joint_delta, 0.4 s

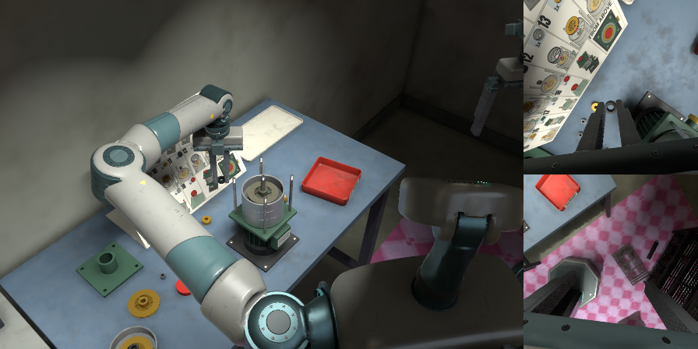R joints 147 55 -114 108 -53 104 -130, 455 -345 419, 1 0 -100, 0 -100 0, 128. L joints 105 42 -108 88 -78 83 37, 667 294 142, 0 0 -100, -11 -99 0, 21. Torso joints 618. Base. Camera -313 318 1088, 71 -10 -69, -14 -99 0

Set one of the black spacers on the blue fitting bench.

R500501500501500499500500 L404487463459445393644479 T501 B500500500
